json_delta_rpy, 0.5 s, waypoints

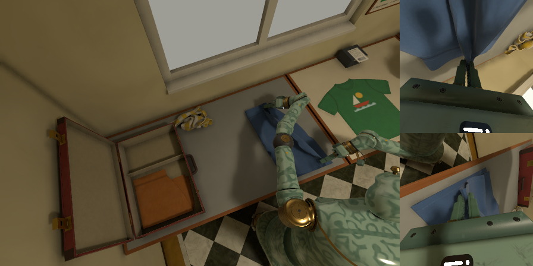R 425 7 74, -35 61 -71, -25 67 70, 10. L 755 287 55, 20 70 -68, -35 70 62, 6. Base. Camera 80 550 1110, 40 11 -91, 11 -99 -7

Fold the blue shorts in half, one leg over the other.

{"right": {"position": {"x": 4.8, "y": -17.2, "z": -31.6}, "rotation": {"roll": 7.8, "pitch": 7.5, "yaw": -3.3}, "grip": 0.05}, "left": {"position": {"x": 0.9, "y": -9.3, "z": -16.0}, "rotation": {"roll": 8.2, "pitch": 2.8, "yaw": -1.3}, "grip": 0.07}, "base": {"forward": 0.1, "left": -0.1, "turn_left": 0.0}}
